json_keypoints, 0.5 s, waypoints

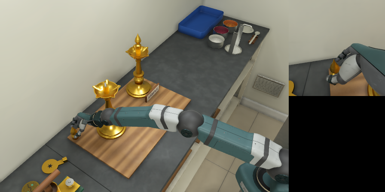R 648 -625 69, 67 -1 -74, -2 -100 -1, 34, tips 15 13 124, 15 81 126, 6 44 74. Base. Camera 685 193 1045, -32 -63 -71, -89 45 0
{"arm": {"points": [567.1, -624.3, 157.8, 648.2, -598.3, 69.1, 647.2, -652.3, 68.7], "thumb": [15.1, 13.0, 124.4], "index": [15.4, 80.5, 125.6], "middle": [6.1, 43.5, 74.0]}, "base": [0.0, 0.0, 0.000]}

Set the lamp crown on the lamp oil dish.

{"arm": {"points": [566.3, -627.3, 157.0, 648.0, -601.8, 68.6, 646.8, -656.0, 68.5], "thumb": [15.2, 13.1, 124.4], "index": [15.5, 81.0, 125.2], "middle": [6.2, 43.6, 73.5]}}
